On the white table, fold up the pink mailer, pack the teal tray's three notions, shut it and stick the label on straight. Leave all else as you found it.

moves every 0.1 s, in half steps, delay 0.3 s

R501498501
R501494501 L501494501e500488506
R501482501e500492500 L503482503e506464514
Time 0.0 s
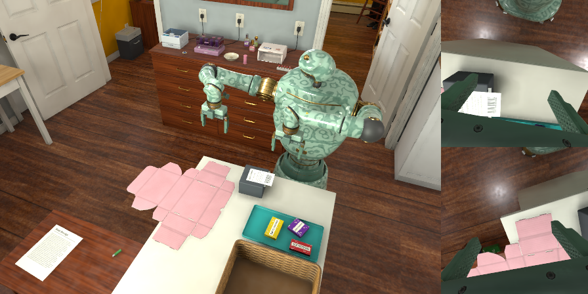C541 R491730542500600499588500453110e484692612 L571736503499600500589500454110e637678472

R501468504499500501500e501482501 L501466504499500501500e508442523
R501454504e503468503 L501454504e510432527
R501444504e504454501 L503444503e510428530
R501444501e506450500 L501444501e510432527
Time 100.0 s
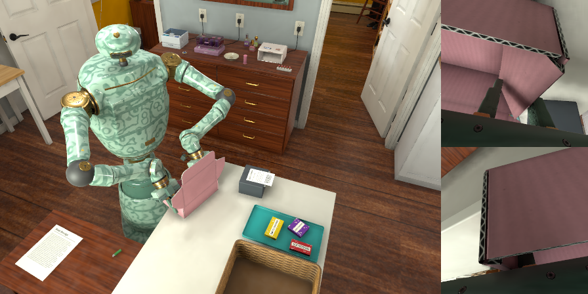C541 R454770451546580460566500575009e378693433 L488765488543582462565501576037e505702566

L499514501
hold
hold
L500514503500498500508
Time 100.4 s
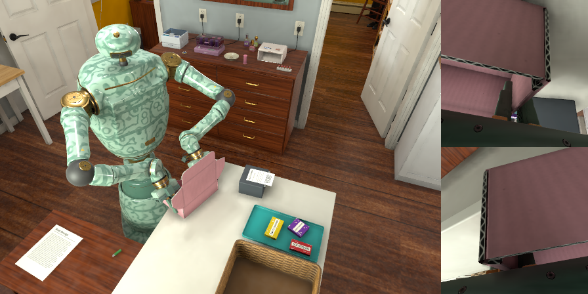C541 R454770451545580460566500575009e378693433 L489767490547578458566501575009e505704568

L500518503
L500522503e497506497
L500526503501500501508e496504496
L500530503503500503500
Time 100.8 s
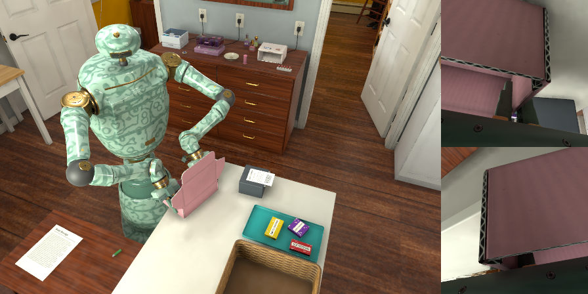C541 R454770451545580460566500575009e378693433 L489767490547578458566500576009e505704568

L500528503
L499526501
L500528503
L500528503
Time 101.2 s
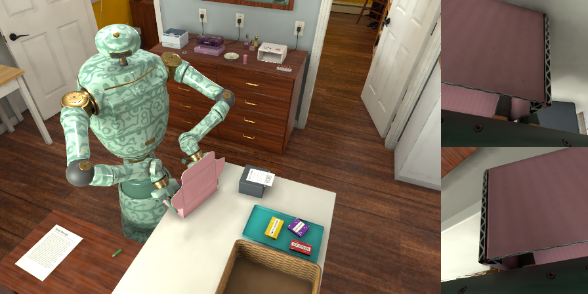C541 R453770451546580460566500575009e378693433 L489769490548577458566500575009e504705567

L501530501
hold
hold
R500482497499500499507 L500494497497500497507
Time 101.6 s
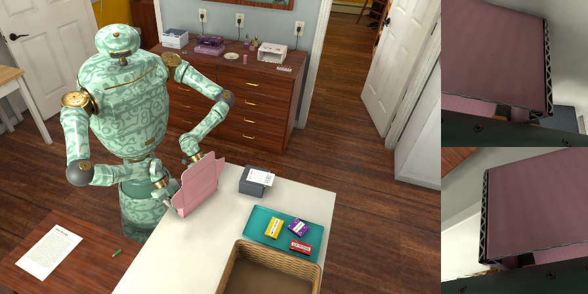C541 R453770451546580460566500575009e378693433 L488771490547579460565500576010e504705567

R499462493 L499464493
R494446483499502499500 L497440477e504472482
R487446473 L490438467500502497500
R485460467 L490456462499502499500
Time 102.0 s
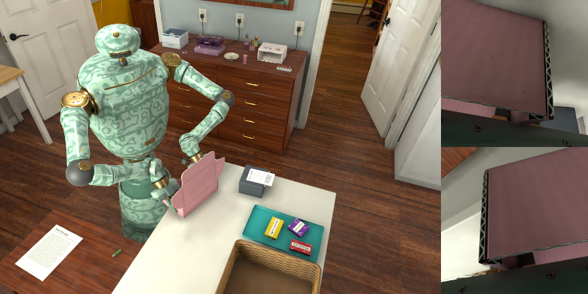C541 R453770451546579460566500575009e378692433 L488771490546579460566500576010e504705567

R489476469501502501500 L492474466
R494488483 L496488479
hold
R499500501
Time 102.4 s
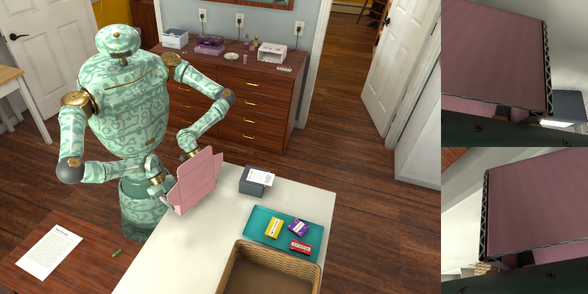C541 R451759446546579459567500574009e372686430 L487760484547578459566500575009e504700563

hold
hold
B499504497
B497510490
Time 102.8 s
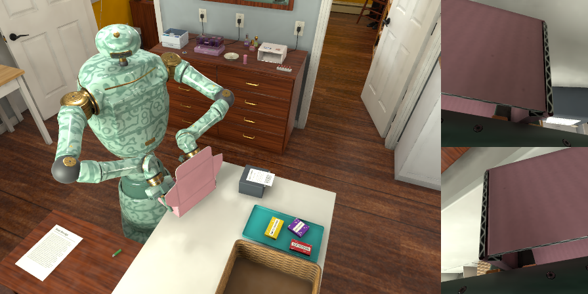C541 R451758443546579458567500574009e371685429 L486758481547578458567500574009e503700561

B496517483
B494524476
R500498503 B492532470
B491538464
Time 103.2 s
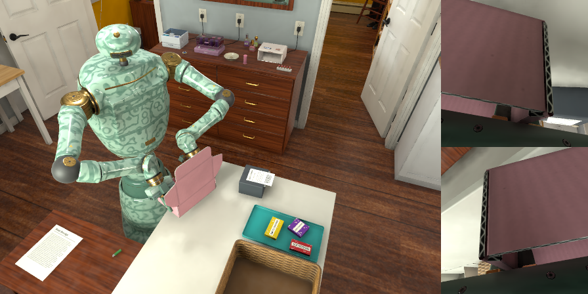C541 R450758444545579458569500573009e369685433 L486759482546578457568500573009e505700561

B490543459
B489547454
B488552450
B488555448
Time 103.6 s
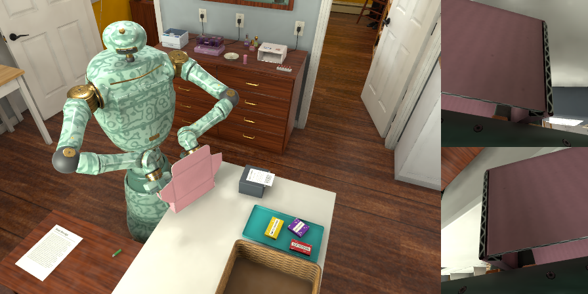C541 R446758450541579454574500567009e365685444 L485759485542578454574500568009e510700562

B488557446
B487557445
B487558445
B487557445
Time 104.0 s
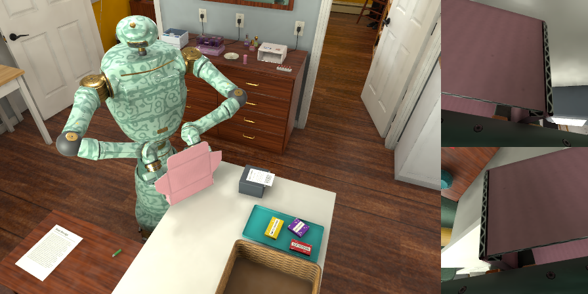C541 R441758461535579449583500556009e360685466 L485758490535578448582500557009e520700563

B488555447
B489552450
B489548454
B490543458
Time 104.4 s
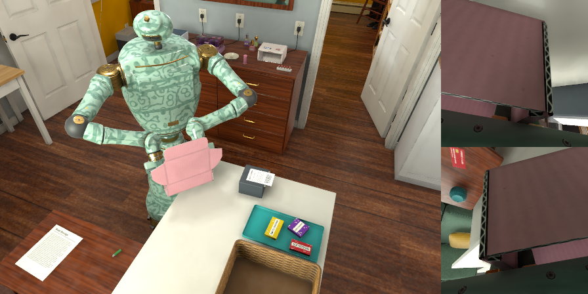C541 R438758474526579444591500542009e359685492 L485758496527578443590500543009e532700562

B491538464
B492532470
B493525476
B495518482
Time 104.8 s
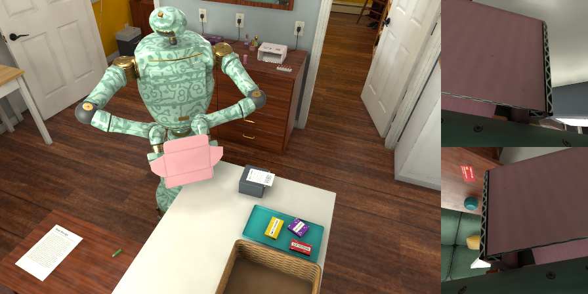C541 R437758486518579441596500529009e360685514 L487759500519578440595500530009e542700560

L497498500 B497511489
B500506495
B502507493
B504515485
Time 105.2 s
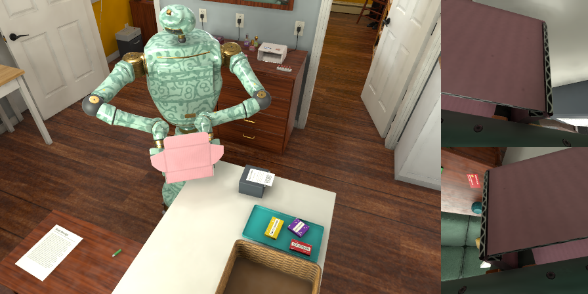C541 R437758492513579440598500522009e363685526 L488759503514578439597500523009e547700558

B505527474
B508537465
B511546456
B513553449
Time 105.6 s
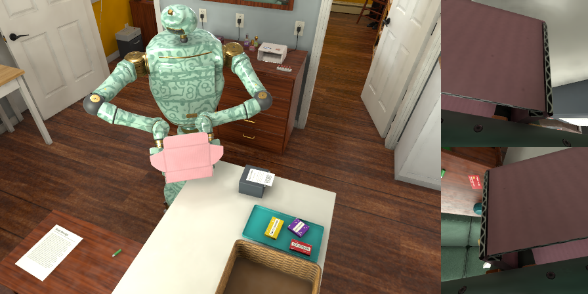C541 R436758493512579439598500518009e365685531 L488758502512578439598500519009e550700554

B515559443
B516564438
B517567435
B517568434
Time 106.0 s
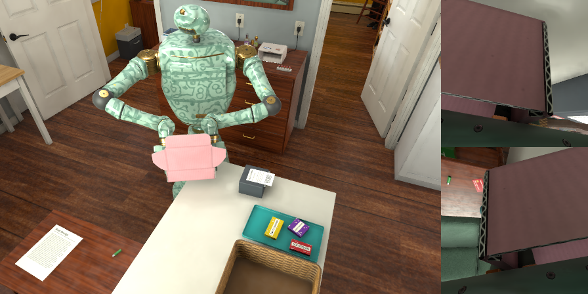C541 R439758495505579439600500507009e371685540 L491758498505578438600500508009e558700543

B518568434
B517566436
B516562440
B514557445
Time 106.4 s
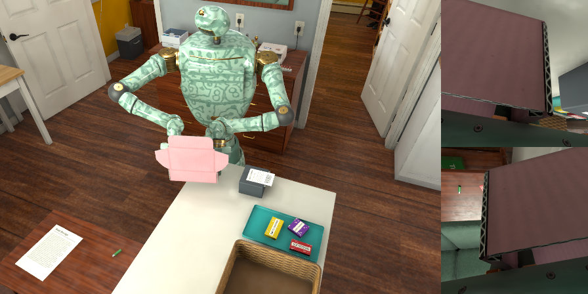C541 R443758497493579439599500488009e385685554 L495758490493578438599500490009e569700523

B512551451
B510543458
B508534467
B506524477
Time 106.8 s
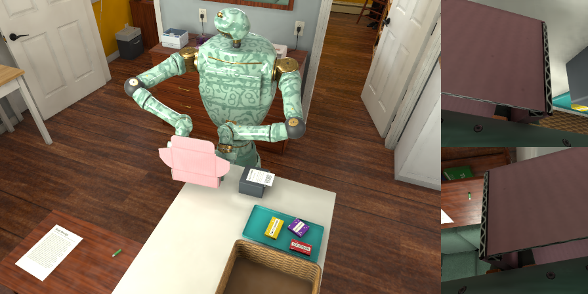C541 R448758498482579441596500471009e400685564 L497758482482578440596500472009e576700501

B503514487
hold
hold
hold
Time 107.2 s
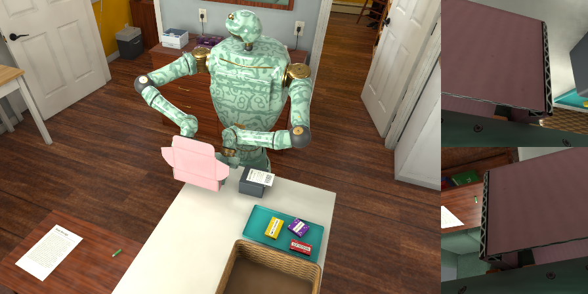C541 R450758498476579443592500461009e409685569 L498759478476578442593500463009e578700489

hold
hold
R501520501 L501520501
R500542503 L500540503
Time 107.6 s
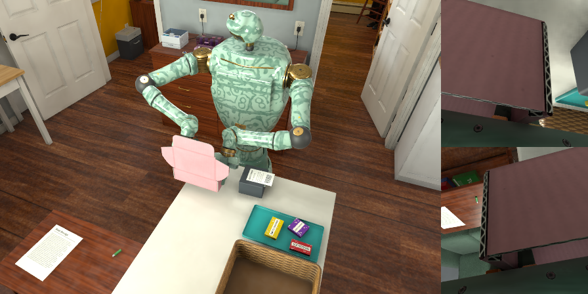C541 R450758499476579443592500461009e410685569 L498758478476578442592500462009e578700488

R500548500 L500546500
R500538500 L500538500
R501532501 L501532501
R503528503 L501528501
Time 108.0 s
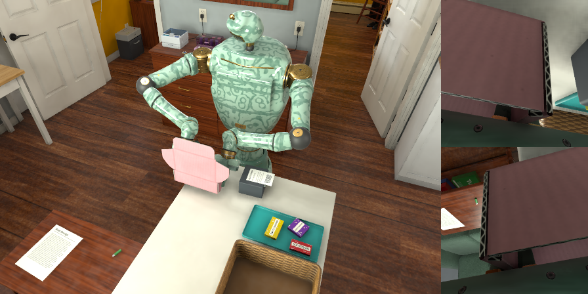C541 R450762499476579443592500461009e411688569 L498763478476578442592500462009e578702489

R501518501 L500516500
L500506500
R501504501500500500500
hold
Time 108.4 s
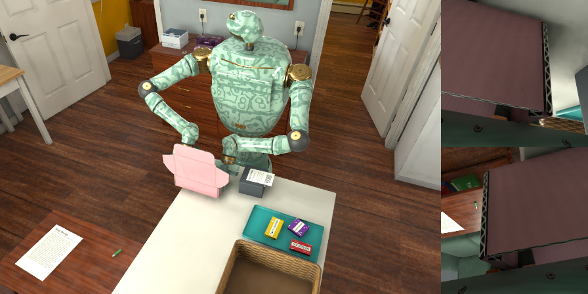C541 R450770498476579443592500461009e412692569 L498770478476578442592500462009e578706490

R500502500499500501490 L500502500496498501490
R497496500496500501500e499496499 L500496500
R494490497494502503500 L501490499e500494497
R494490497 Le500490497
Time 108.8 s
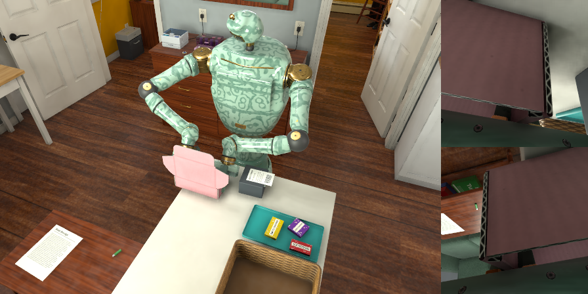C541 R450770498476580444592500461009e413692569 L498771478477579443592500462009e577706490

R494494500497502503515 L503494500500498500515
R496498501
hold
hold
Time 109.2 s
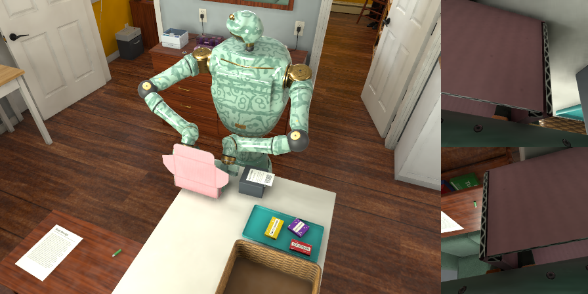C541 R450769498476578442592499461009e412691568 L498769477476577441593500462009e577705490

L500498500
R501490501 L500490500
R501478504 L501478504
R508456523 L511456523
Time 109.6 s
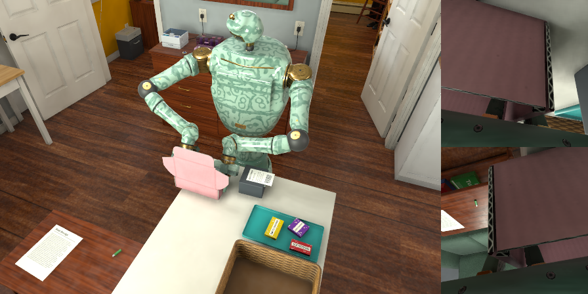C541 R449769498475578442592500460024e412691569 L498769477477578442593500463024e577705490

R517438543501500499503 L519438543
R522424557504498499500 L525428551e510474487
R519420560507496499500 L529432547501502499540
R505436548517490497500e480444525 L542450523507502496540
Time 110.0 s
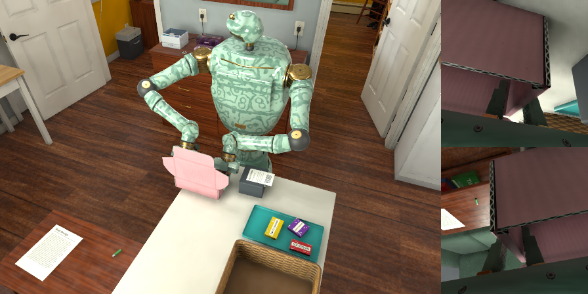C541 R450764500475578442592500460024e411689570 L499765479477578442593500463024e578704489

R491456537527484496500 L559468498514504492540
R481464532537478495500 L579482472521506487540
R477464534544474493500 L594488455526508486540
R474460534548472492500 L595490440528508486512
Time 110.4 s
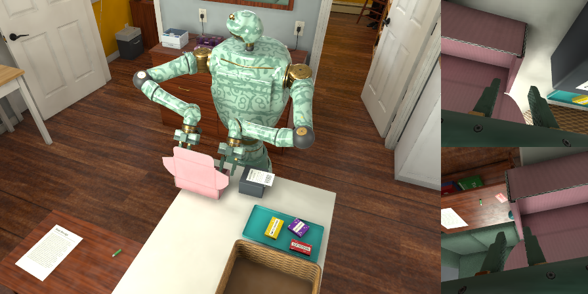C541 R453749511478581446593501464027e406681576 L505752488476579444592500462060e582698487

R473460535548472492500 L591494427528508486500
R474460534544474490500 L584494417528508486500
R477464531540476492500 L577494413527508485500
R483470523533480493500 L576494411527510485500
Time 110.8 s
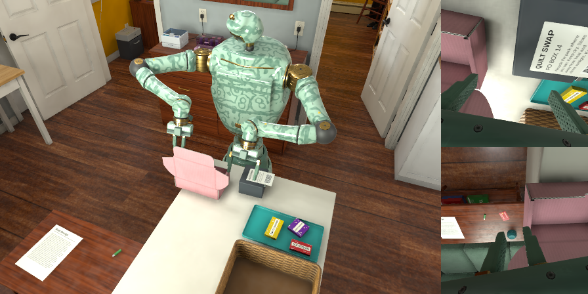C541 R449742518490594469598505482027e403669583 L523749479482589459590499457110e603691486

R487480515523486495500 L576494411526510486500
R494490508511494497500 L574494413526508486500
L568492418524508487500
R499498501501500501500 L557492433520508489500
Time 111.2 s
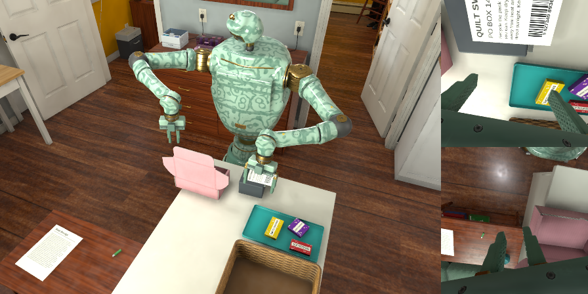C541 R444735524499600495600501500027e403663584 L540747461490597479587499451110e615685488

L546494449514506492500
L526496472
L509498492503500497500
hold
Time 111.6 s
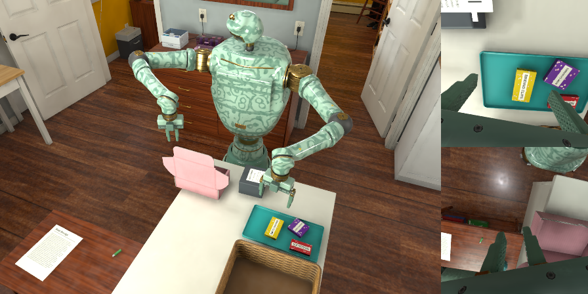C541 R443733525500600500600500503027e404662584 L555746442498600498584501445110e613683487

L500500500499500499500
hold
hold
hold
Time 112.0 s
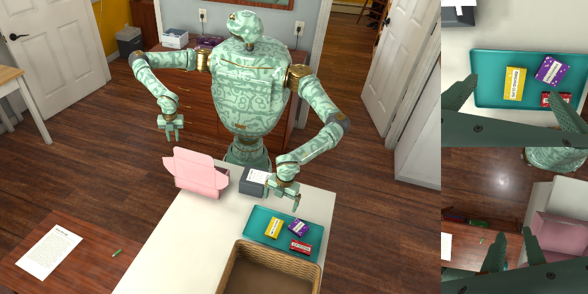C541 R443733525500600500600500503027e404662584 L557746440500600501584501445110e612683487

hold
L500498503
R500498503 L500496503
hold
hold
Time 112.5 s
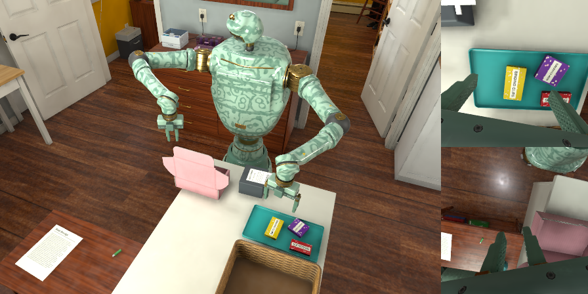C541 R443733525500600500600500503027e404662584 L557746440500600500583500445110e612683487

hold
L496528484500496500497
L489560469500492500500
L485582459500488500497
L483588455500488500500
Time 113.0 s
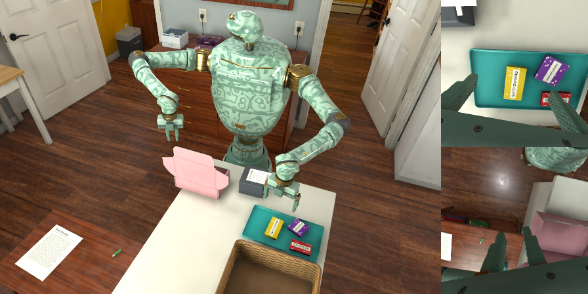C541 R443733525500600500600500503027e404662584 L557746440500600500583500445110e612683487

L488578467499490501497
L492564480
L497550491497498500497
L497540497
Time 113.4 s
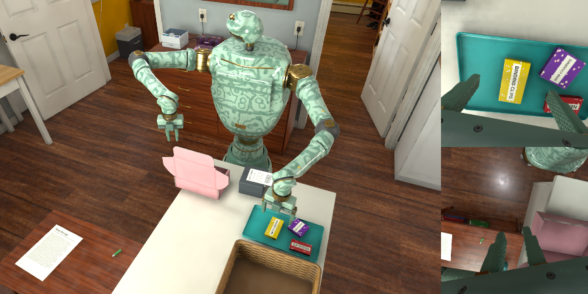C541 R443733525500600500600500503027e404662584 L554761432500600501587500451104e601691485

L499524501500500500497
L500508500
L500500500499500501497
hold
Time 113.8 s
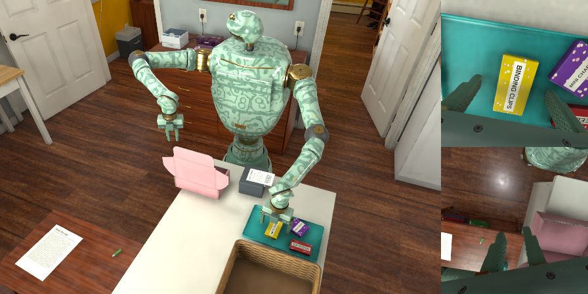C541 R443733525500600500600500503027e404662584 L553772430500600500588500453098e594697486

L501498501499500499497
hold
L500498500500500500497
hold
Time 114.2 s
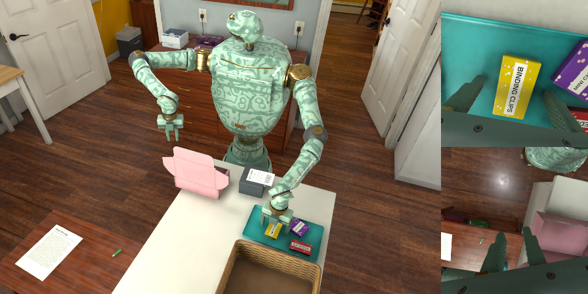C541 R443733525500600500600500503027e404662584 L553773430499600500588501453092e593698486

L501500501500500500497
hold
L501500501500500500497
L499498501
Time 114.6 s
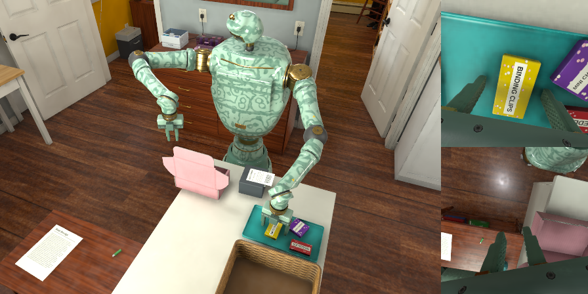C541 R443733525500600500600500503027e404662584 L553773429500600500588500453086e593697486

L499498501500500500497
hold
L500498500500500500497
hold
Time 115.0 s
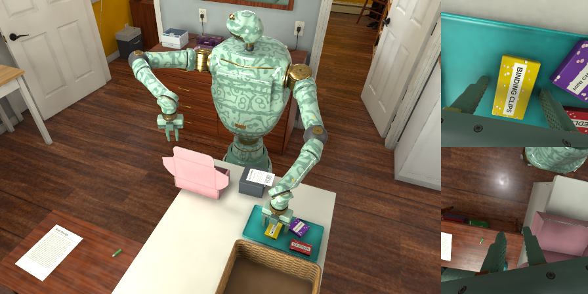C541 R443733525500600500600500503027e404662584 L553773430500600500588500453077e593698486

L500500500500500500497
L501500501
L501500501500500500497
hold
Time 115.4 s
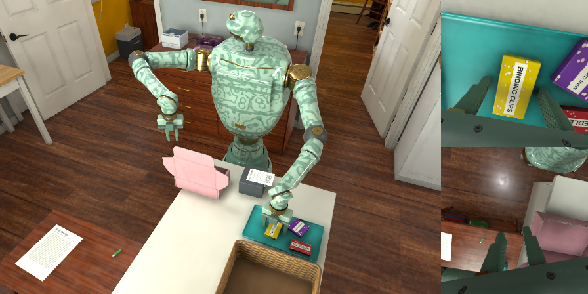C541 R443733525500600500600500503027e404662584 L553773430500600500588500453074e593697486

L500498500500500500497
hold
L500498500500500500497
hold
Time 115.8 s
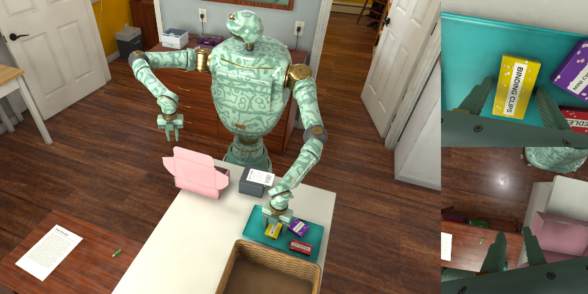C541 R443733525500600500600500503027e404662584 L553773430500600500588500453065e593698486

L501500501500500500497
hold
L501498501500500500497
hold
